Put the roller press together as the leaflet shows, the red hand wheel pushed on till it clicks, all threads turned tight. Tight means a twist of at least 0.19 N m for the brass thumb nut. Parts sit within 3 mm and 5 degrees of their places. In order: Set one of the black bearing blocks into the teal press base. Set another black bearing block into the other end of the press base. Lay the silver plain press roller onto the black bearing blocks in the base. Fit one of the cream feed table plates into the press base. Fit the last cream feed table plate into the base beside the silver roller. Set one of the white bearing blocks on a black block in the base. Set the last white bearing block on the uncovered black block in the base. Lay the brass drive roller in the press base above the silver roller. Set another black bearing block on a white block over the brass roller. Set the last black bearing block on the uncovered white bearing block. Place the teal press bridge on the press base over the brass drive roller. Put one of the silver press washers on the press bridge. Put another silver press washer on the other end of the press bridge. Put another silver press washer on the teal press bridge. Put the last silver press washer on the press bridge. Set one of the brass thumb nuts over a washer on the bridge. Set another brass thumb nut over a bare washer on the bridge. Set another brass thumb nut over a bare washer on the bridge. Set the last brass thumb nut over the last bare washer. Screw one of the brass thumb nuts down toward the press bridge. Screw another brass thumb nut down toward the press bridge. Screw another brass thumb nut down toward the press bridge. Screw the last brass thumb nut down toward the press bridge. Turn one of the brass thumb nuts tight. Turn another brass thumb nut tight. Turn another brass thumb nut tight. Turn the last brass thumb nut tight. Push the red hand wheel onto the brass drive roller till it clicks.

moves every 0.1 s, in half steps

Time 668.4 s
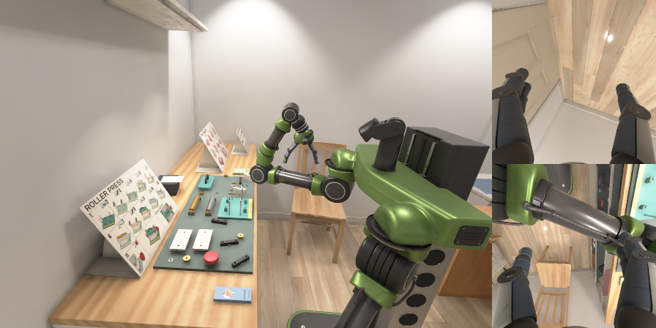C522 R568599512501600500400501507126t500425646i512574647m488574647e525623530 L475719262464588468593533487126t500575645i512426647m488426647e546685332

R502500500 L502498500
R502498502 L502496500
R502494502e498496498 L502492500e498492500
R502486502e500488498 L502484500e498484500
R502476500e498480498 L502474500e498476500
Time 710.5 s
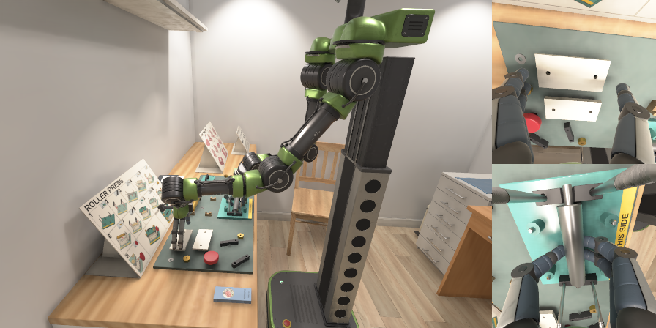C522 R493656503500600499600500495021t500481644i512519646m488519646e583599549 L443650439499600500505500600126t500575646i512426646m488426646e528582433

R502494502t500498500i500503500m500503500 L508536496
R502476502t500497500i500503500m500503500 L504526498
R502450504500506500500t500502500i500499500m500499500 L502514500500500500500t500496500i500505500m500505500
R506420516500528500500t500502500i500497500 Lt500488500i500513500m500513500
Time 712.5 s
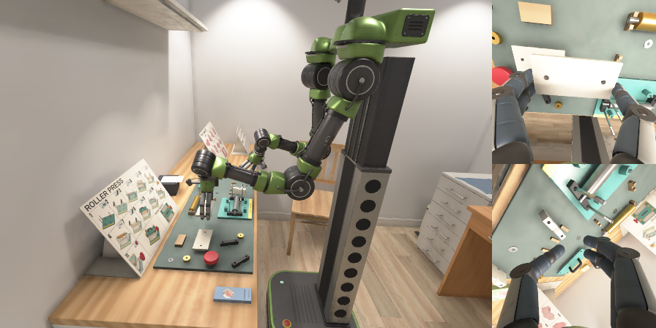C522 R501633540442581492441451436028t500477645i512522646m488522646e603597556 L467633461499600500505500600111t500565646i512437647m488437647e551594442

R518518571436612500500 L595448593
R518518571436612498500 L597458595
R518518571436612494500 L599470597
R518518569436612492500 L601480597
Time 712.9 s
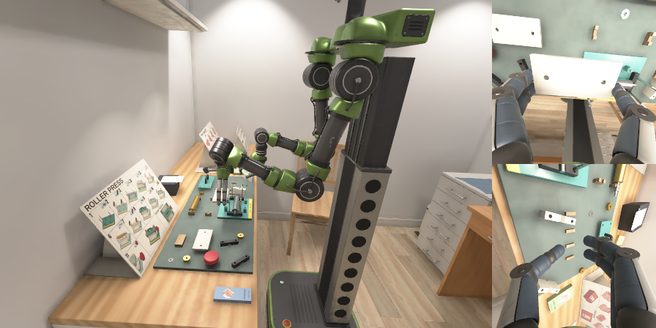C522 R503635550440580499421440491028t500477645i512522646m488522646e607597551 L479626474499600500505500600111t500565646i512437647m488437647e562597444

R516518570438612490500 L603488599
R516518570440614488500 L603494599
R514516570441614484500 L601502597
R514516568443614480500 L591526587
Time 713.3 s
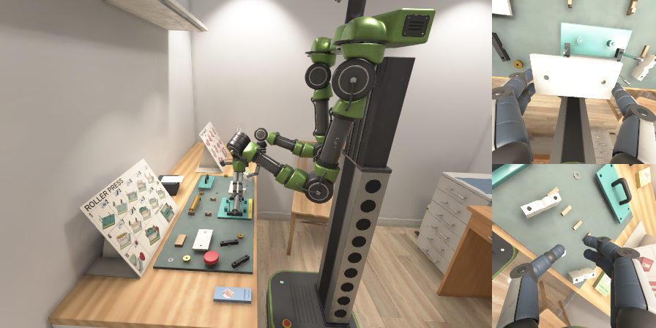C522 R505639561446584507433452557028t500477645i512522646m488522646e606597546 L495624490500600500505500600111t500565646i512437647m488437647e572599445

R514516568445614478500 L576554574
R514516568449616475500 L554588550
R514516568453618475500 L533608529
R514516566457620475500 L516602512
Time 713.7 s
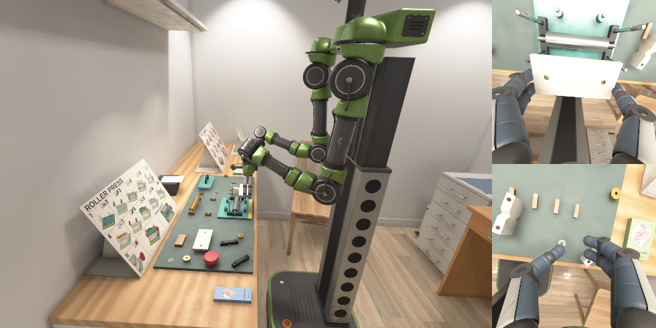C522 R508642573465593510486484598028t500477645i512522646m488522646e600598544 L506636501500600500505500600111t500565646i512437647m488437647e579599442

R514516564461618475500 L508582502
R512512554467600475500 L504550500
R509510542475582475500
R507508534481566477500 L502510500
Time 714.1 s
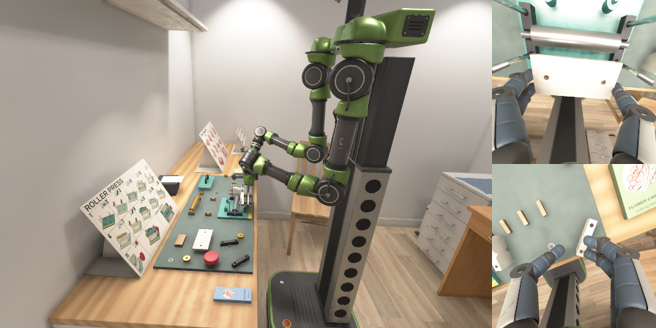C522 R510644582484598507541500591028t500477645i512522646m488522646e596598544 L507646502500600500505500600111t500565646i512437647m488437647e581599441

R507506530483556476500
R507506528487550480500 L502500498
R505504524489546482500
R504502516494532488500
